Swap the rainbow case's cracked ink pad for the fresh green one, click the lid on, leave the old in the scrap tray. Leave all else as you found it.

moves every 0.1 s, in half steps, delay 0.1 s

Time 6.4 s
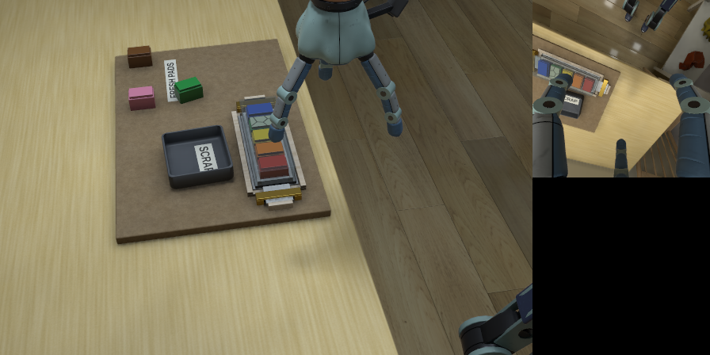C542 R517636430500600500503500400142t500418647i571541647m429541647e596538437

hold
B502497500
B507490500
B513483500
B517478500
B516479500
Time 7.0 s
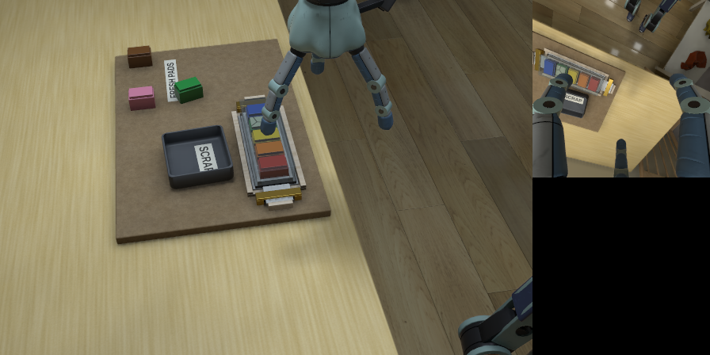C542 R512636437500600500503500400142t500418647i571541647m429541647e591538443

B511486500
hold
hold
hold
hold
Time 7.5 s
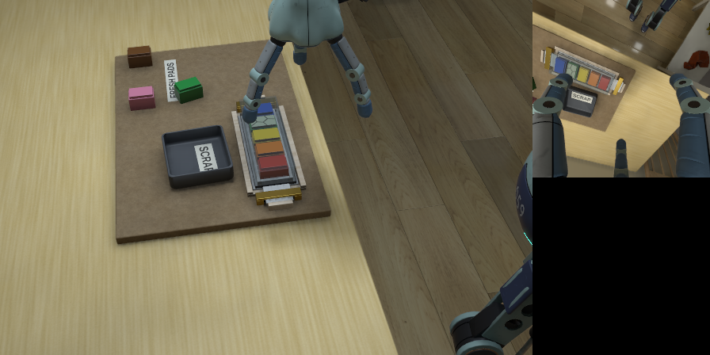C542 R510636440500600500503500400142t500418647i571541647m429541647e588538446

hold
hold
hold
R495504509500514500500t500503500i497498500m503498500
R488510518500530500500t500512500i490494500m510494500
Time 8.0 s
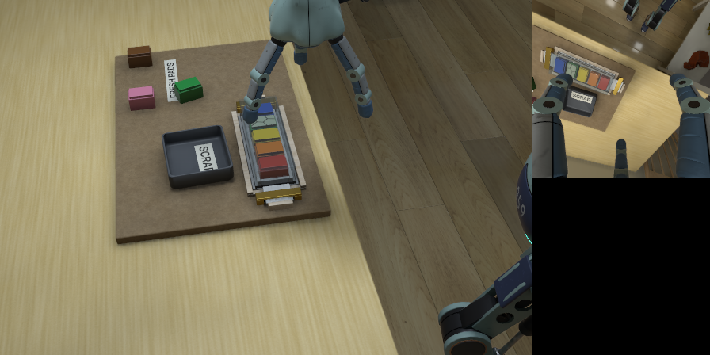C542 R509636441500600500499500400142t500419647i570540647m430540647e588538446

R481518527500546500500i490494500m510494500
R476524536500560500500t500510499i491495499m509495499
R472528543500572500500t500507499i491495499m509495499
R469532547500578500500t500506500i490495500m510495500
R469534547500578500500t500505500i495498500m505498500
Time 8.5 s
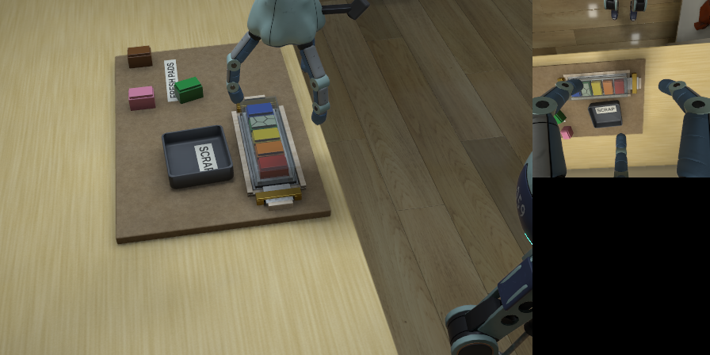C542 R502643451500600500443500418111t500435646i554531646m446531646e579542449

R468534545501578502500t500506500i496497500m504497500
R469538547503580501500t500501500i498499500m502499500
R471542546500578500500t500504501i488493500m512493500
R476542538500562500500t500502500i499499500m501499500
R483538526501546502500t500504500i496497500m504497500
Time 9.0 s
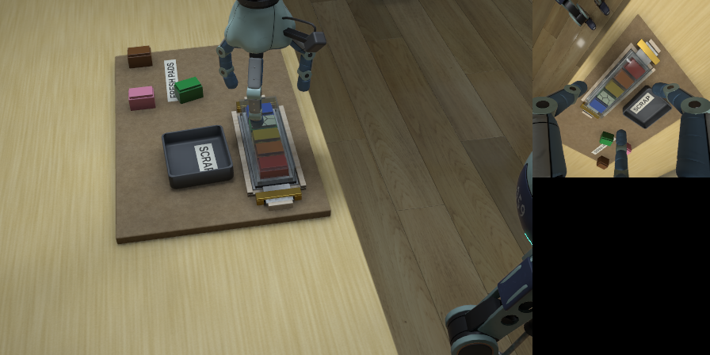C542 R494653462501600500404500474094t500440647i545526647m455526647e568548453

R492528512501524502500i504502500m496502500
R497516503500508500500i503502500m497502500
R500506500
hold
hold
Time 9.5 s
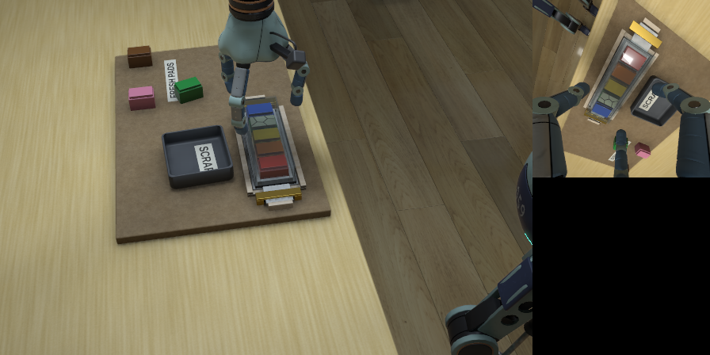C542 R493657464500600500401500485099t500442647i549528647m451528647e566550454

R500530500501502502500
R501560502501504502500
R501564502500504500500
R500552500
R500536500
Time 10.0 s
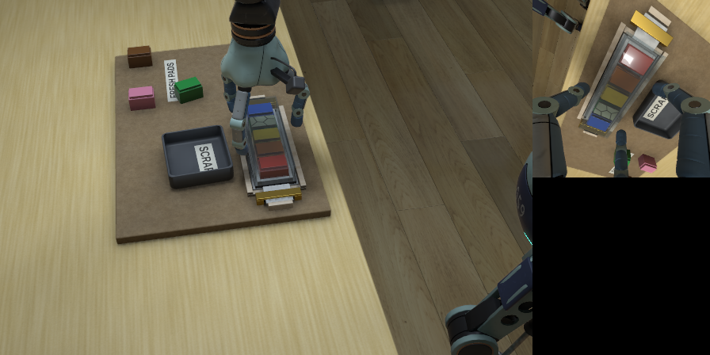C542 R493670464500600500401500487099t500442647i549529647m450529647e560554455

R502524499
hold
R500504500
hold
hold
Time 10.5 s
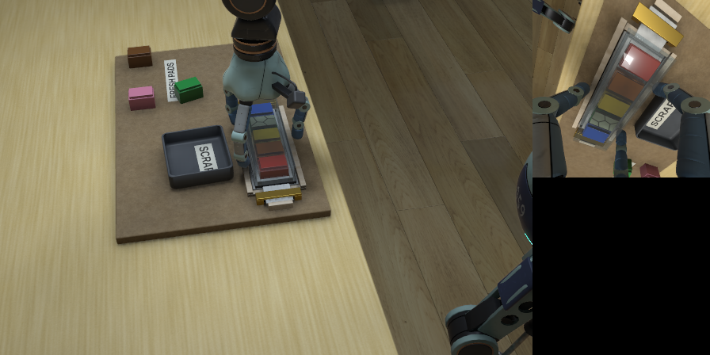C542 R493673464500600500401500487099t500442647i549529647m450529647e559555455

Rt500507500i495497500m505497500
Rt500513500i490494500m510494500
Ri490494500m510494500
Rt500508500i491495500m510494500
Rt500498500i501500500m504498500
Ri501500500m504497500
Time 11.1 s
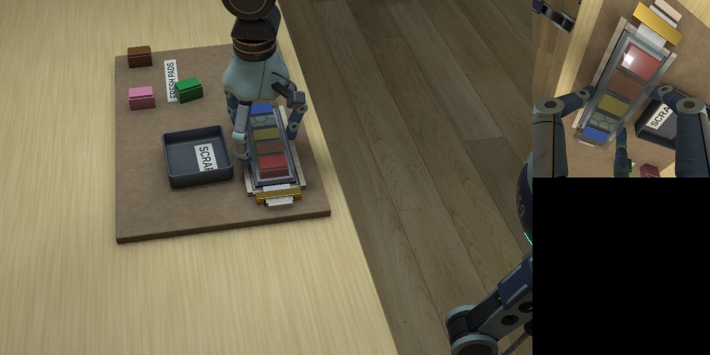C542 R493673464500600500401500487083t500450647i543525647m458525647e559555455

Rm504497500
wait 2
Rm504497500
hold
Rt500501500i498499500m501499500
Rt500512499i485492498m514491497
Rt500523495i472484492m528484491
Rt500530492i465480486m536479485
Ri472481488m531479487
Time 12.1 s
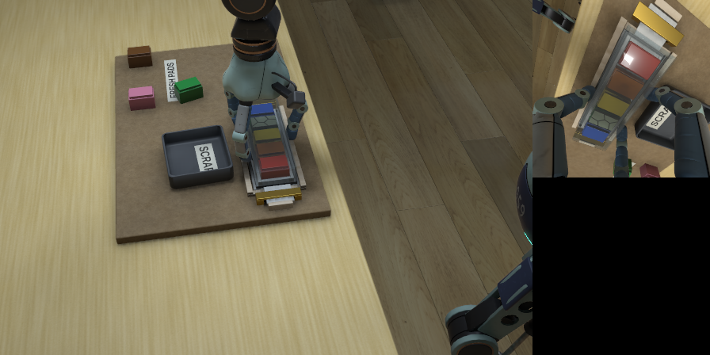C542 R493673464500600500401500487070t500452647i534522646m466523646e559555455

Rt500530492i476480490m524479490
Rt500526494i483482493m517481493
Rt500523495i487484495m512482495
R500496500t500519497i492485497m508484497
R500490500t500518497i493486497m507484497
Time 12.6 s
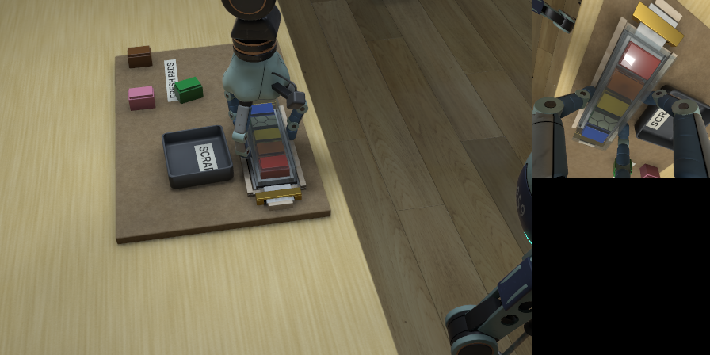C542 R493673464500600500401500487067t500452647i532522646m469522646e559555455

R500482500t500518497i494486497m506485497
R500476500
R500472500t500520497i493486497m508484497
R500464500t500521496i492485496m509483496
R500460496t500522496i491484496
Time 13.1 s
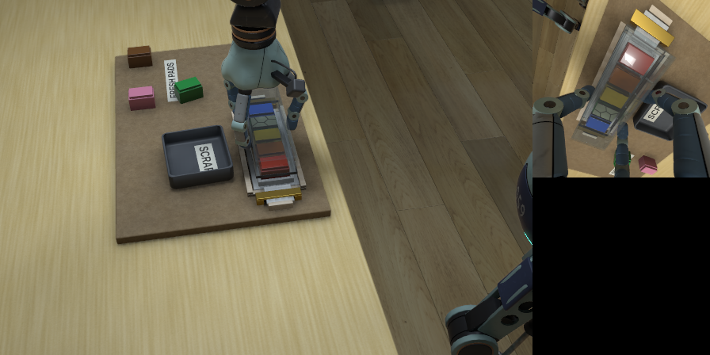C542 R493666464500600500401500487068t500451647i532520646m468521646e562553454

R501464465m508483496
R503470428i492485497
R506484396i493484497
R506498375
R505508369500498500500i494484496m507483496
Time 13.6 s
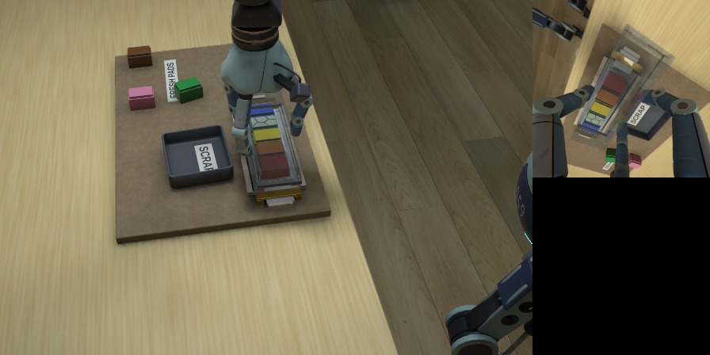C542 R494660443500600500401500487068t500450647i532520646m468520646e566550446

R505514369
R507522368
R507528372
R506534392497498499500
R504542419
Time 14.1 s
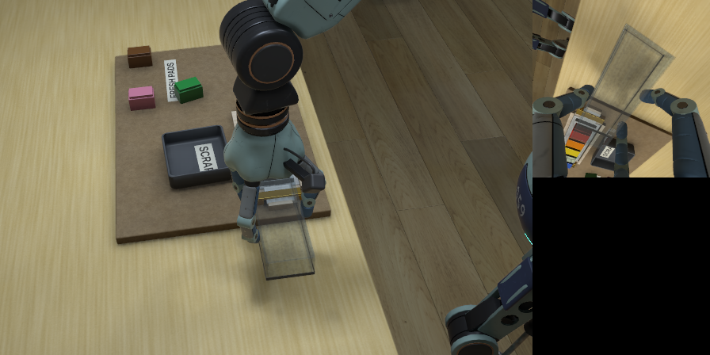C542 R496667409500600501401500486068t500450647i532519646m468520646e562554432

R502550456t500524495i494484496m507483496
R499550487
R500538500
R501524502
R501512502
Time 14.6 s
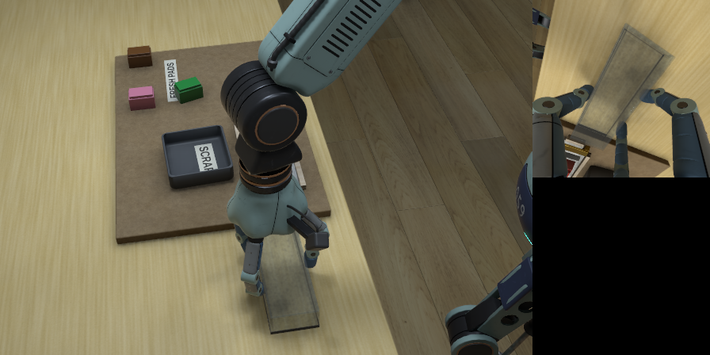C542 R496678403500600500401500486068t500449647i532519646m468519646e557559428

hold
Rt500525495i493483496m508483496
hold
Rt500519497i492492497m508491497
Rt500507499i498496499m502496499
R500498500t500499500i501500500m499500500
Rt500496500i503501500m497501500
Rt500495500i505502500m495502500
R500500500t500494500i513506500m486506500
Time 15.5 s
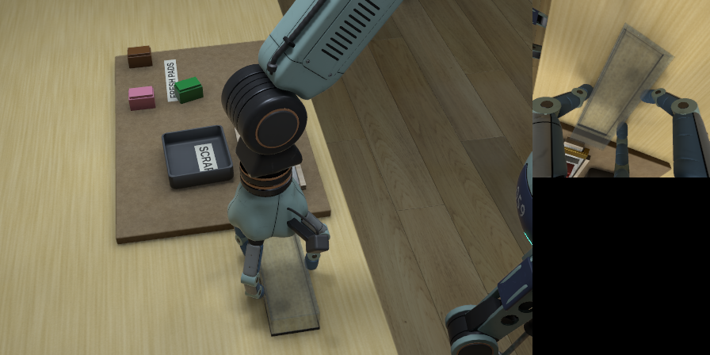C542 R496678404500600500401500486072t500446647i533520646m467521646e557559428

Rt500497500m488505500
R500494500t500502500i508504500m492504500
R500484500t500506500m498501500
R500466500
R500452504
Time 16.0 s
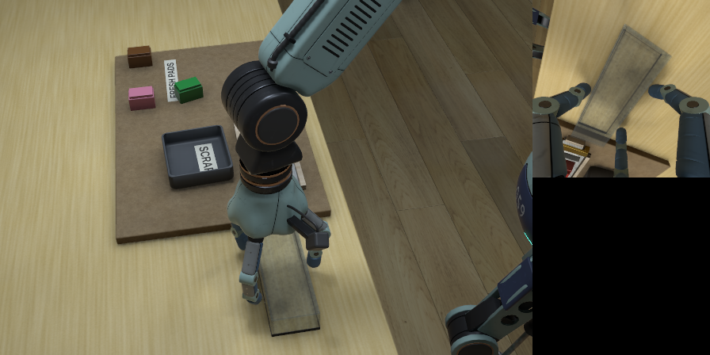C542 R496675404500600500401500486089t500446647i545526646m455526646e559558429

R497450529
R492456561
R490466592
R487474613
R486482622
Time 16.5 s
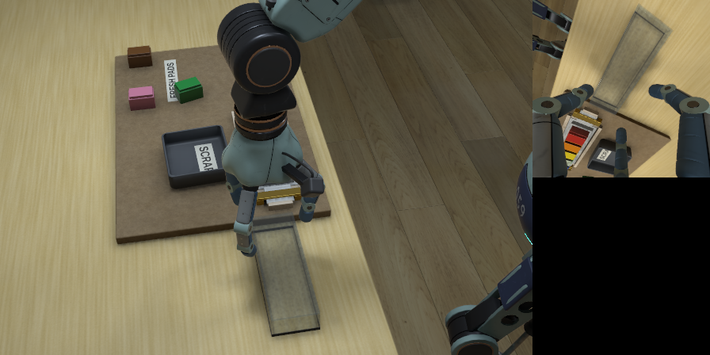C542 R495664419500600499401500486088t500448647i545526646m455526646e564552438

R486486622
R486490622
R486492622
R487498624
R489506617
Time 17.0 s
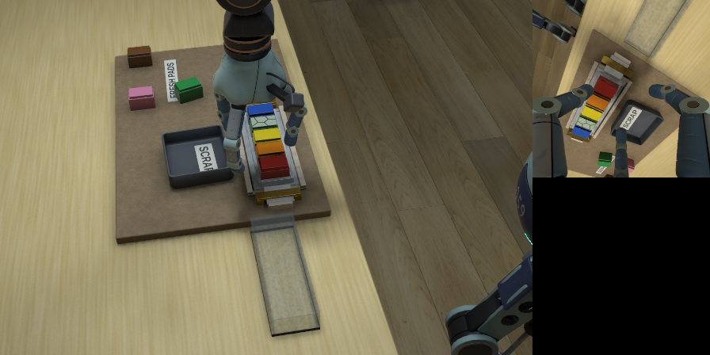C542 R491661453500600499401500486088t500448647i545526646m455526646e563552451

R489516597
R492522570
R495520536
R498514512
hold
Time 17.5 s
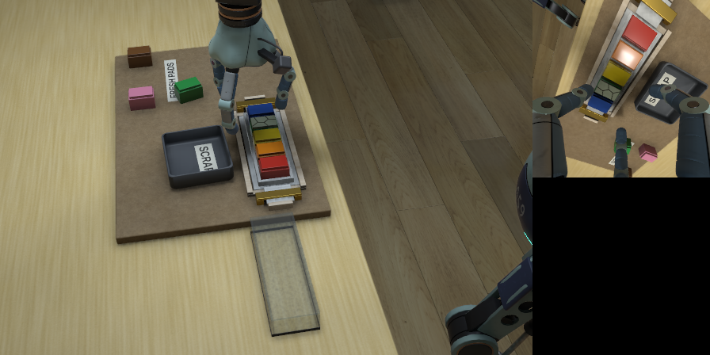C542 R488665472500600499401500486088t500448647i545526646m455526646e559555458

hold
hold
Rt500494500i491495500m509495500
Ri491495502m509495502
Ri494496503m506496503
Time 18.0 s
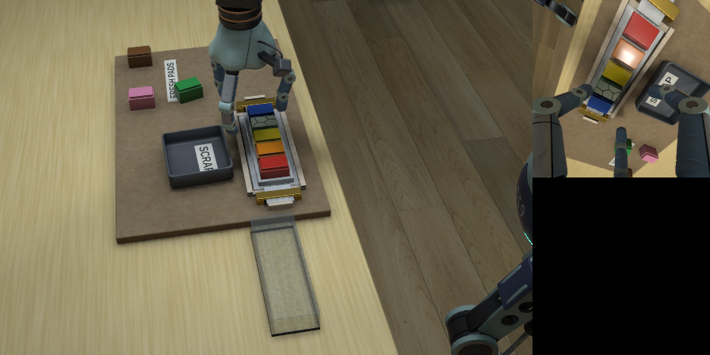C542 R488665472500600500401500486082t500444647i540523646m461523647e559555458

Ri493496503m507496503
Ri493496503m507496503
Ri492496502m508495502
Ri491495501m510494501
Ri489494499m511493499
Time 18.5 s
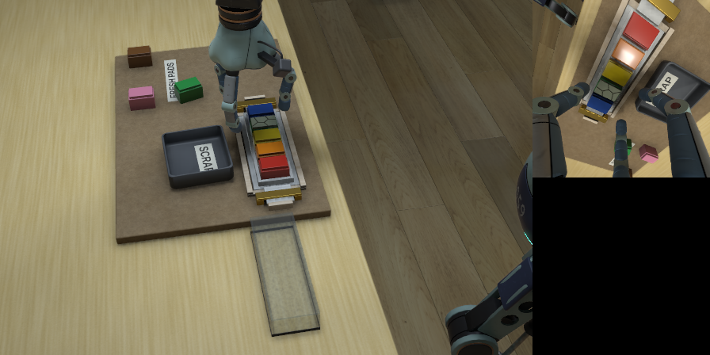C542 R488665472500600500401500486069t500442647i530517651m470517651e559555458

Ri488493499m512493498
Ri488493498m512493497
Ri489493498m512494497
Ri488493497m511494497
Ri490494497m510495497
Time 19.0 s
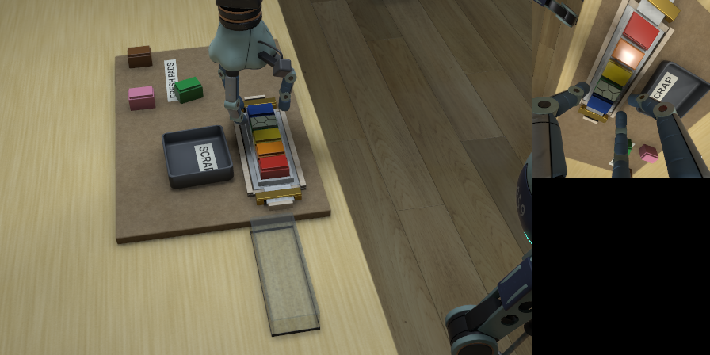C542 R488665472500600500401500486042t500442647i513508648m488507647e559555458

R500502500i492496497m507496498
R500506500
R501516497501500497500
R501526497502500495500i498499499
R502534499
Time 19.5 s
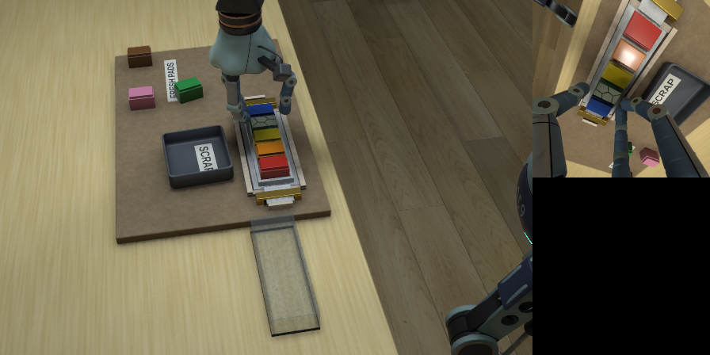C542 R489669471502600501401502486033t500442647i507504646m493504646e557557458

R504536500
R503524501
hold
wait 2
R502502499
hold
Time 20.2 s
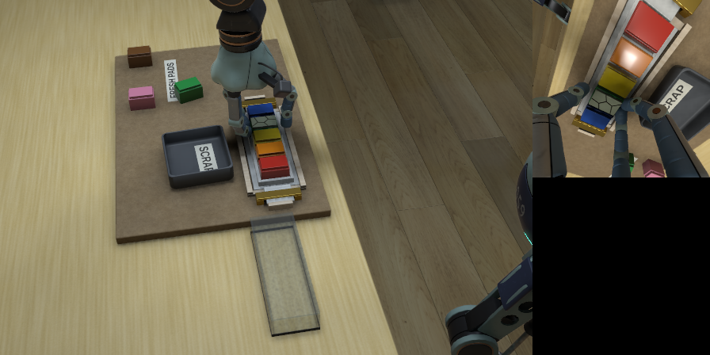C542 R489674472502600501401502486033t500442647i507504646m493504646e555559458

R500502500
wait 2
Rt500513500
Rt500519500
Rt500519500
Rt500518499
Rt500520498i497496498m502496498
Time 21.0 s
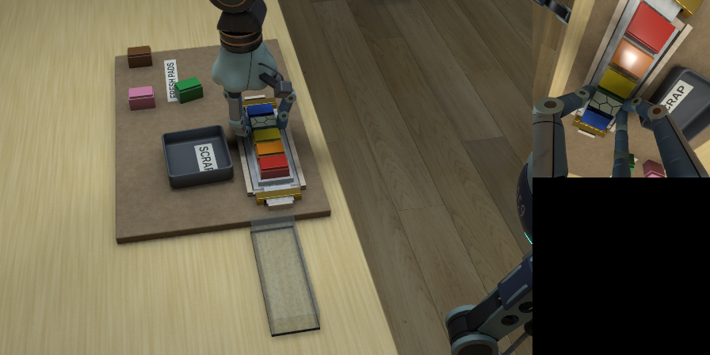C542 R489674472502600501401502486028t500452647i507506646m493506646e555559458

Rt500521497i495493497m503493497
Ri494489496m504489496
Ri494487496m506486495
Ri495485495m505484494
Ri494484494m506484493
hold
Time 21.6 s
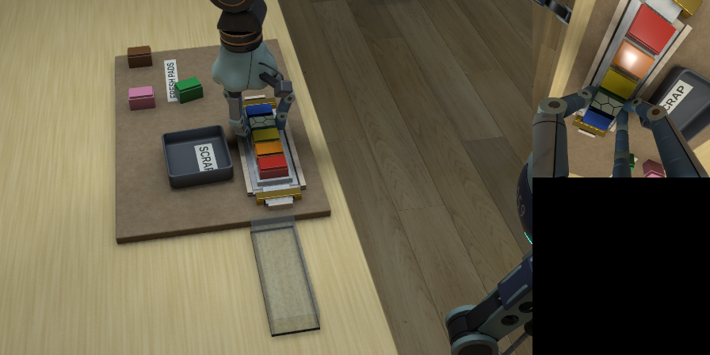C542 R489674471502600501401502486026t500453648i506505647m493505647e555559458

hold
R501500502
R503498501
R503494501
R500488500
R498480501
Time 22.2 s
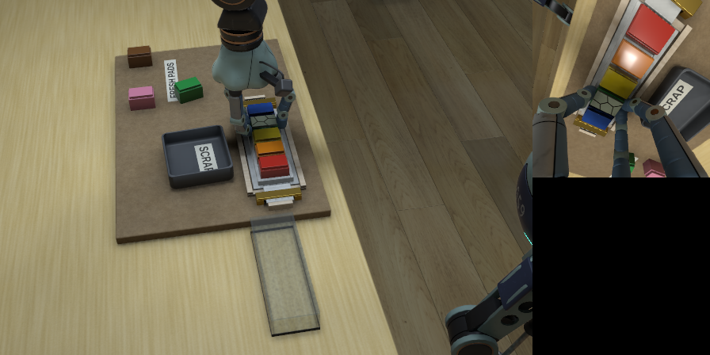C542 R489673472502600501401502486026t500452648i506504647m493504647e556558458

R498472501
R500460500
R499454496499496498500
R488458487499478498500
R475470476501456497500
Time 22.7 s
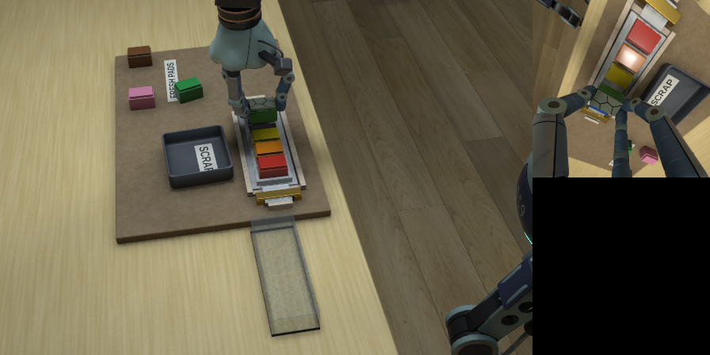C542 R488662471502600501402502479026t500452648i506504647m493504647e559555457

R464484465501436497500
R457492457501424497500
R455498458501420497500
R457504457502420499500
R456508455500420500500
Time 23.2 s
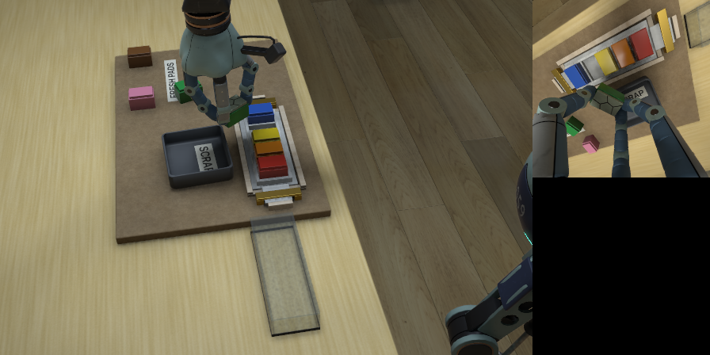C542 R477660460503600504438505421026t500452648i506504647m493504647e553560452

R459512456500422500500
R465520467502434499500
R472526474502450499500
R486522486501472502500
R496514495
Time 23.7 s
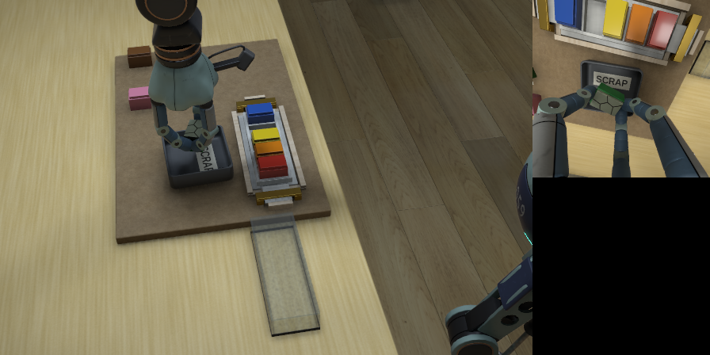C542 R469666452501600506487507401026t500452648i506504647m493504647e547567448

hold
hold
R500500500
hold
R500504500
R501520502
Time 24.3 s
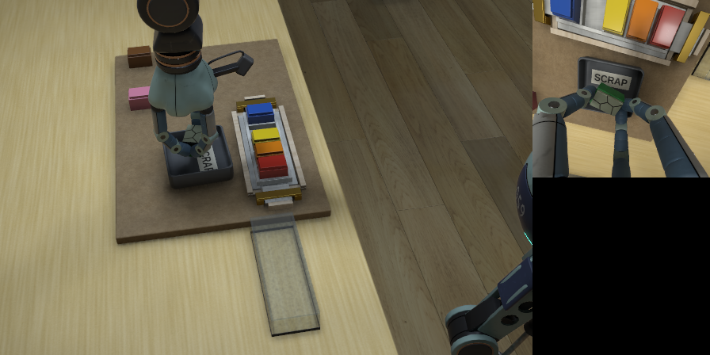C542 R469666452500600506487506401026t500452648i506504647m493504647e547567448

R503536501
R503534501
R500524500
R500512500
hold
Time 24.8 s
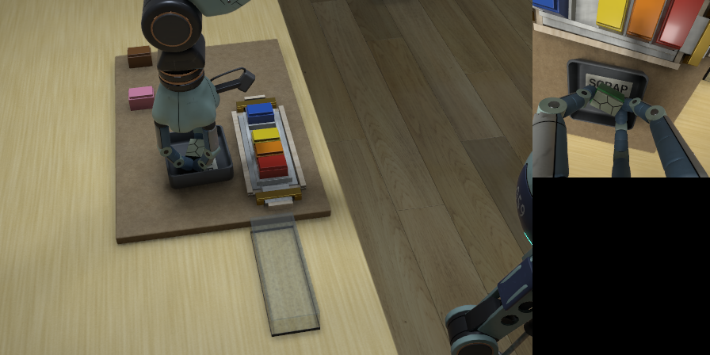C542 R469674452501600506487506401026t500452648i506504647m493504647e545570448

hold
Rt500497500i504502500m498501500
Rt500477498i506504500m496502500
Rm495503500
Rt500478496i506503500m496502500
Rt500498499i502501500m499500500
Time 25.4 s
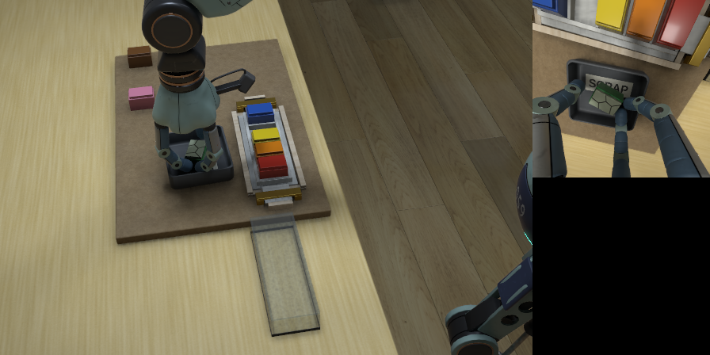C542 R469674452500600506487506401048t500430647i511507647m489506646e545570448

Rt500508500i500499501m502499500
Rt500516501i497499501
Rt500509501i494498500
Rt500502500i496499500
Rt500499500i499500500
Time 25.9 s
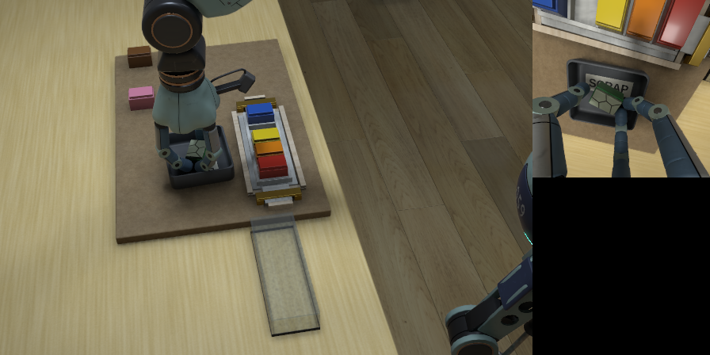C542 R469674452500600506487506401036t500442647i507505647m491505647e545570448

Ri502501500
Rt500501500m499500500
Ri502500500
R499498498
R499494496
R499472496
R499452503499504498500
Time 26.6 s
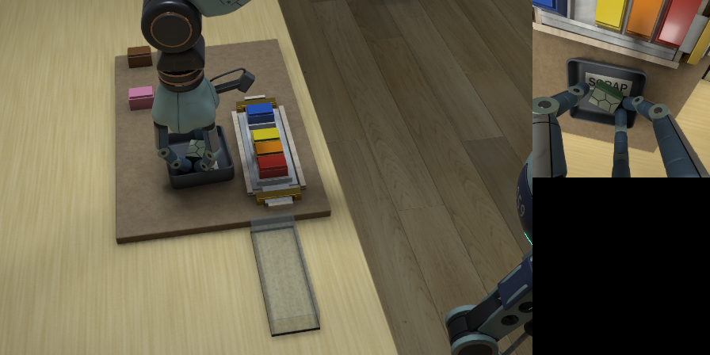C542 R469671451500600506487506401038t500442647i510506647m490505647e545569448

R495450526497516499500
R489460554498530501500
R481470581498546501500
R477480600496558501500
R475488609496564501500
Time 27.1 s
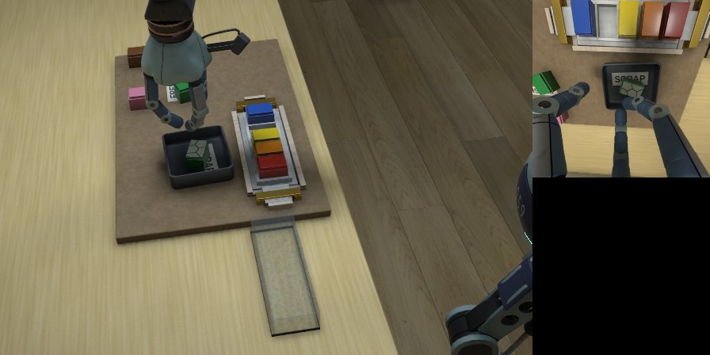C542 R465661467502600504455504411038t500442647i510506647m490505647e545570456

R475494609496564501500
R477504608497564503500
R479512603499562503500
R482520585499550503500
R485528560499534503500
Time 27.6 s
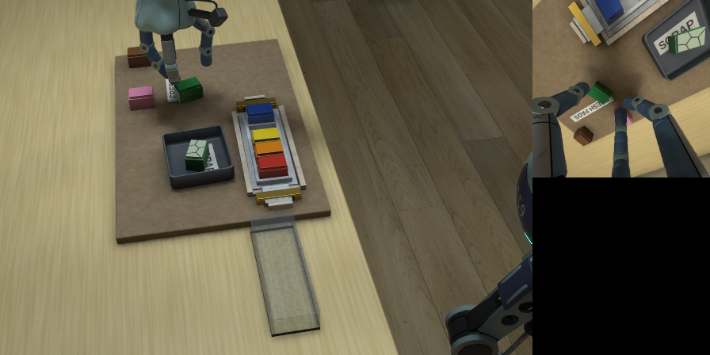C542 R459662495501600500414501449038t500442647i510506647m490505647e540582470

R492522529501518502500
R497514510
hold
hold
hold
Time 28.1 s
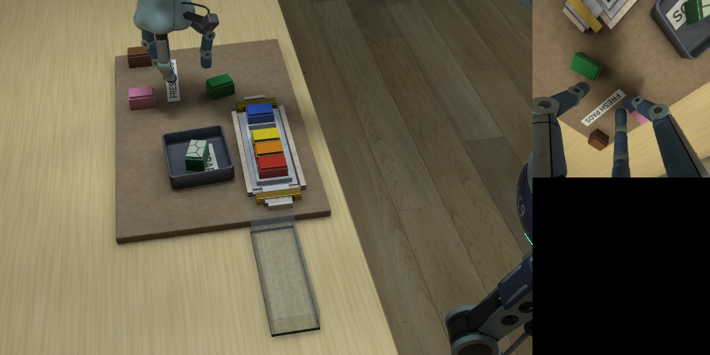C542 R458665499500600500410500457038t500442647i510506647m490505647e538586473

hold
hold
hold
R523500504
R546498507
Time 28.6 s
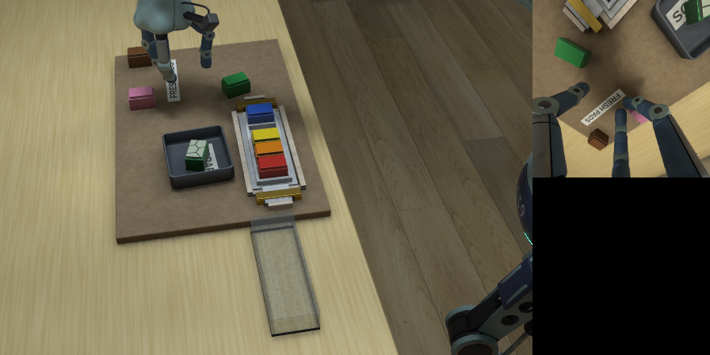C542 R460666499500600500410500456038t500442647i510506647m490505647e540583472

R564498509
R566502510500502500500
R544506508
R514508503
R500508500
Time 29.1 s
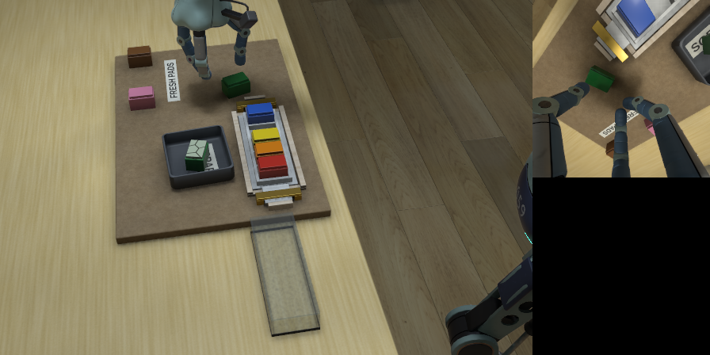C542 R472667501499600500410499457038t500442647i510506647m490505647e547572472

hold
R500502500
hold
hold
hold
R520494503500492500500
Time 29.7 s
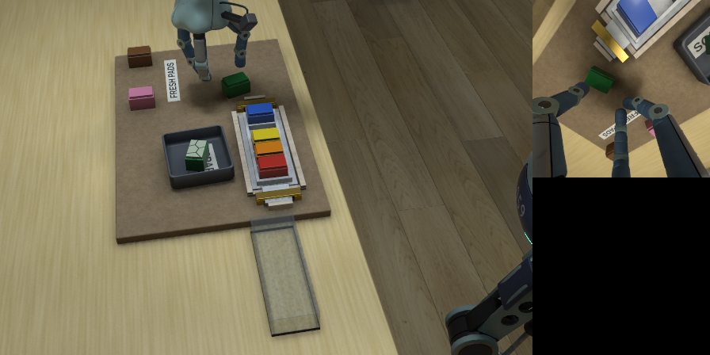C542 R472667501500600500410500457038t500442647i510506647m490505647e547572472

R539490506500486500500
R530494505500490500500
R512504502
R500508500
R497506499
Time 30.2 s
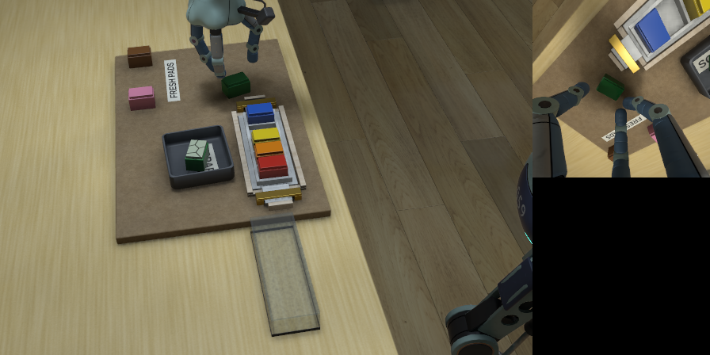C542 R478667502500600500413500451038t500442647i510506647m490505647e550568472

hold
hold
hold
R501514497500506500500
R500528496500510500500
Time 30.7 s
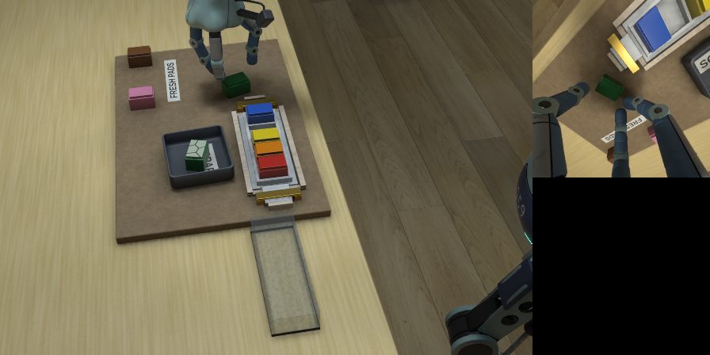C542 R477667502500600500412500452038t500442647i510506647m490505647e549569472

R501534497
R504532500500502500500
R503522503
hold
R500500500
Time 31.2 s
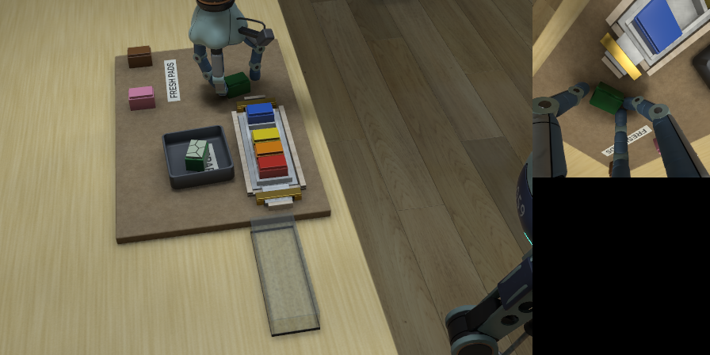C542 R478675502500600500411500455038t500442647i510506647m490505647e548571473

hold
Rt500513500
hold
Rt500513499
Rt500512499i501500499
Rt500513498
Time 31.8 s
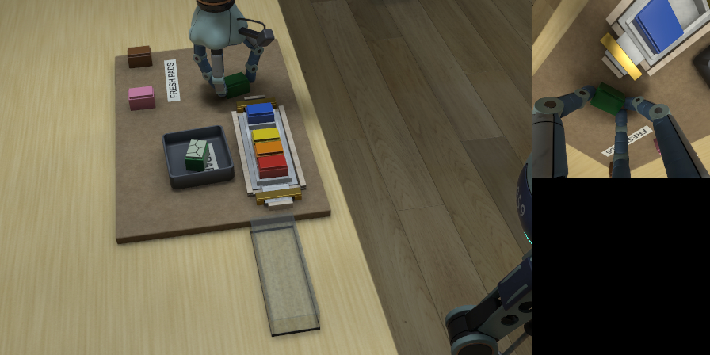C542 R478675502500600500411500455032t500452647i510507647m490507647e548571473

Rt500513498i502498499
Rt500513498i502495499m500496500
Rt500513498i500493499m500493499
Ri498492498m501492499
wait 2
R500494500
